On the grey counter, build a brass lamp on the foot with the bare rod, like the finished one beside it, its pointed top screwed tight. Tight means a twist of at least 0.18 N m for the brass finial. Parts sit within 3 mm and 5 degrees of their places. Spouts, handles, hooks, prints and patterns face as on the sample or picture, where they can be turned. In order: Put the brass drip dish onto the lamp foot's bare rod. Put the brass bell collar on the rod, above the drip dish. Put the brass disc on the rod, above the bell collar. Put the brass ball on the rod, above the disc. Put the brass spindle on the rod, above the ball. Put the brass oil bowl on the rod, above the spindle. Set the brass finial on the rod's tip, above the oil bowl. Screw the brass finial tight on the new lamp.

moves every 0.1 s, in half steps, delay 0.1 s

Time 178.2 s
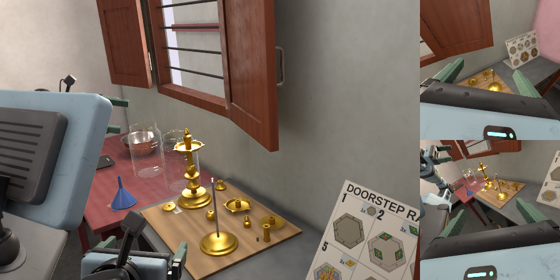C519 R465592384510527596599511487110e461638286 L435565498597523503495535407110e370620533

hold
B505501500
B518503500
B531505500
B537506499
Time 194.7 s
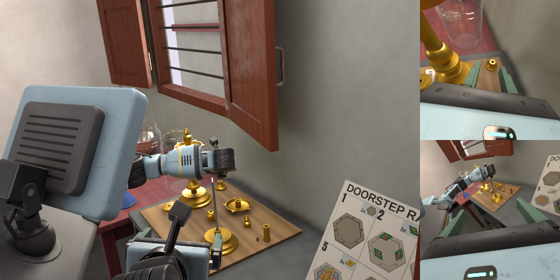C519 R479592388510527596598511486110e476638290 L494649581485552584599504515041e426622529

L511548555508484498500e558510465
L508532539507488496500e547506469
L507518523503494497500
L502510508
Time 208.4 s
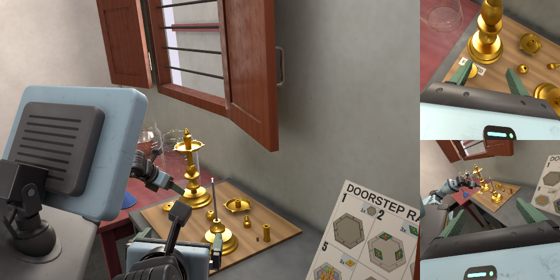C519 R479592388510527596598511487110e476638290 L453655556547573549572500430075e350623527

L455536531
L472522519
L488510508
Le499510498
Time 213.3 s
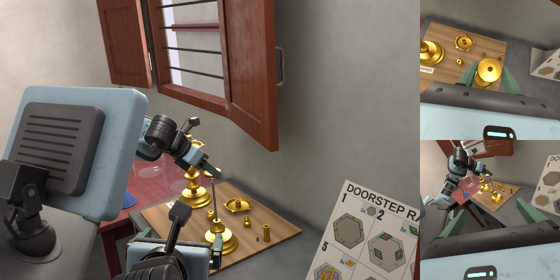C519 R479592388510527596598511486110e476638290 L492616504557575534551500414053e412609534

hold
hold
L500508500
L498516501
L497520499
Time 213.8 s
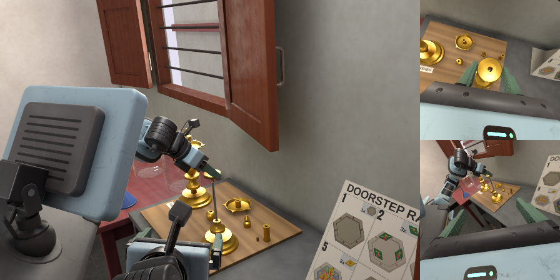C519 R479592388510527596598511486110e476638290 L492617504557575534552500414053e411609534

L499516498
L500510500
hold
hold
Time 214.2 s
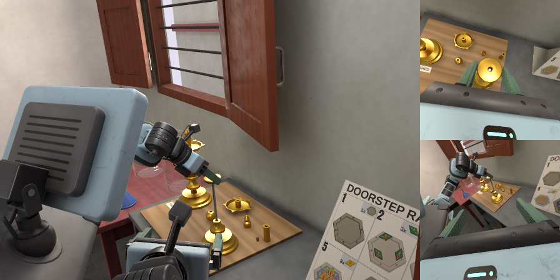C519 R479592388510527596598511486110e476638290 L492620504557575534552500414053e410610534

hold
L500508500
L500520500
L500542500
L500560500499502498500
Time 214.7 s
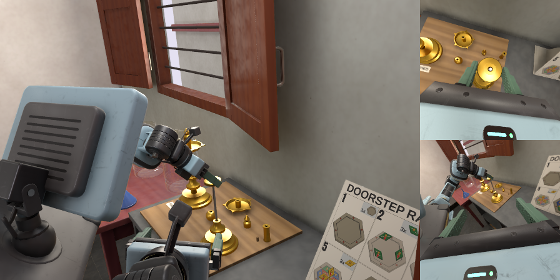C519 R479592388510527596598511486110e476638290 L492623504557575534552500414053e410611535

L498574501
L498580501
L500584500e481514506
L499580498
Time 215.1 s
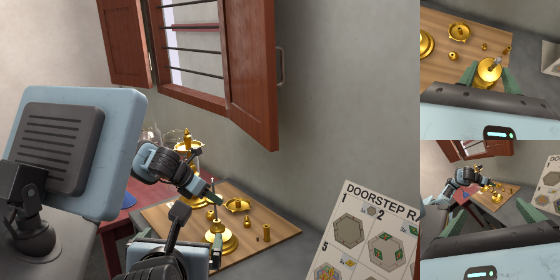C519 R479592388510527596598511486110e476638290 L492640504558574534551500414053e405616536

L497566499
L498552501
L500532500
L499520498
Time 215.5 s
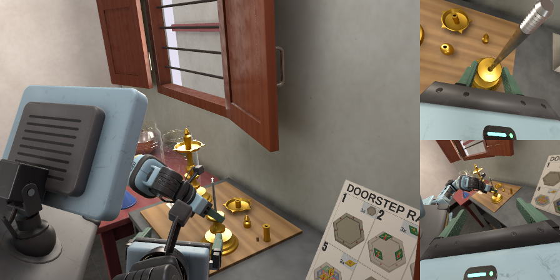C519 R479592388510527596598511486110e476638290 L492653504558574534551500414053e403619536

hold
hold
L500508500
hold
L500508500499500503521
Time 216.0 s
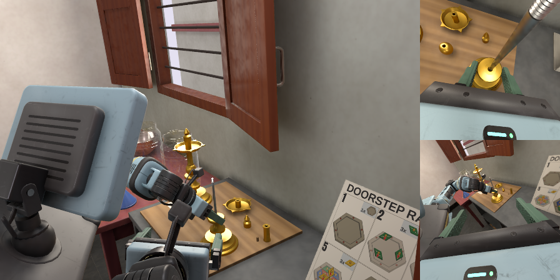C519 R479592388510527596599511486110e476638290 L492654504558574534551500414053e403619536

hold
hold
hold
L497498499
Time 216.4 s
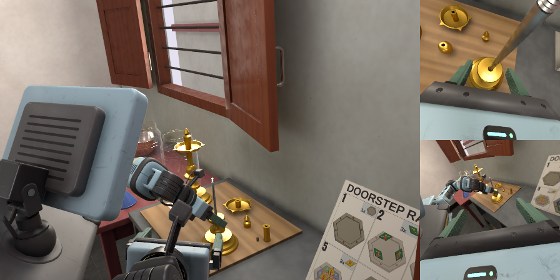C519 R479592388510527596598511486110e476638290 L492655504558574534551500414074e403619536

L495490497
L488480495
L477468495
L466462498501500502485
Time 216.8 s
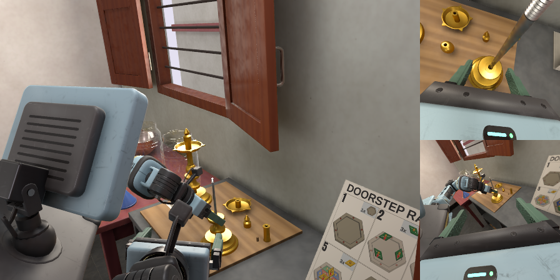C519 R479592388510527596598511486110e476638290 L490652503557574534551500414074e402619536

L454466514497500505500
L448476533496500508500
L449488552497498505500
L456500560499496503500
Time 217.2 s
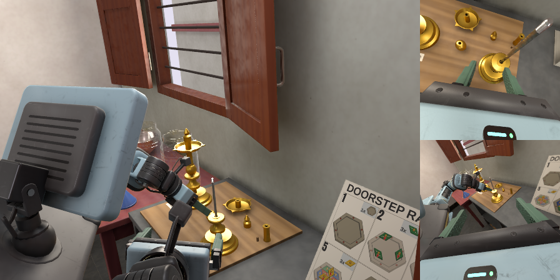C519 R479592388510527596599511487110e476638290 L480646507555577533551500414059e393617537

L475520567500496500500
L494538573503496497500
L508552579505494494500
L517556581504494492500e476506497
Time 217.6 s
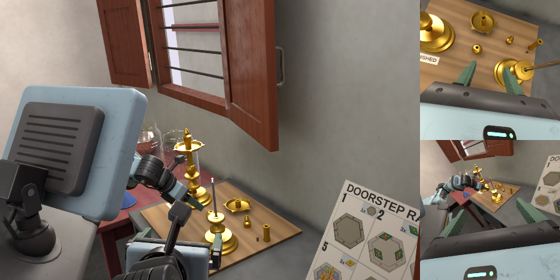C519 R479592388510527596598511486110e476638290 L476651522555576535554500416059e378617536

L527552571e494508500
L531544559501502497500
L527532540
L518518524500502500500
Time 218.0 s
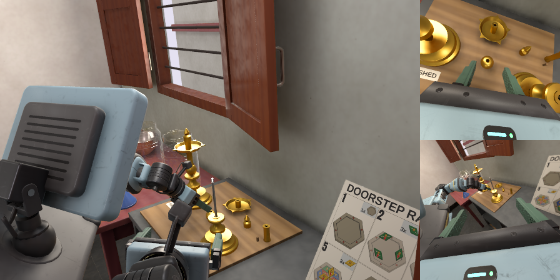C519 R479592388510527596598511486110e476638290 L481662537556574537555500416059e376618536

L507508510
hold
hold
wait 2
L505512503
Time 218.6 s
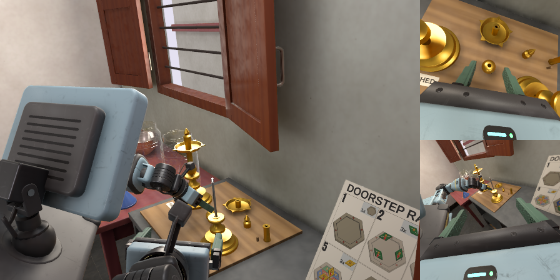C519 R479592388510527596598511486110e476638290 L483664539556574536554500416059e377618536

L510528505
L516546510
L516554512
L511546509
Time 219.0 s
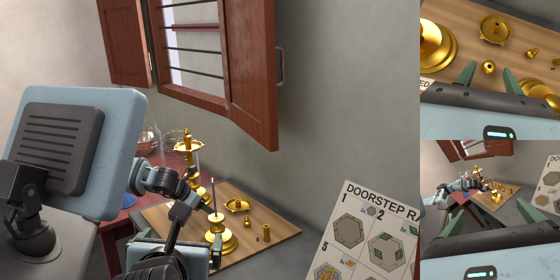C519 R479592388510527596598511486110e476638290 L485669540556574536554500416059e379619537

L508530504
L503516501
hold
hold
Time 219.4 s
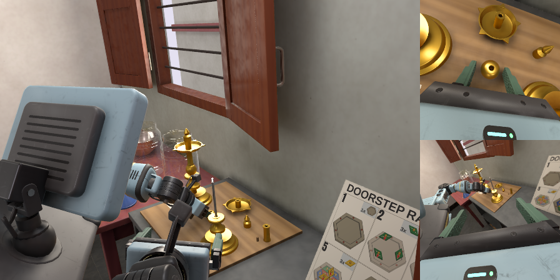C519 R479592388510527596598511486110e476638290 L487676541557574537554500416059e382620537

L500502500499500503466
hold
hold
hold
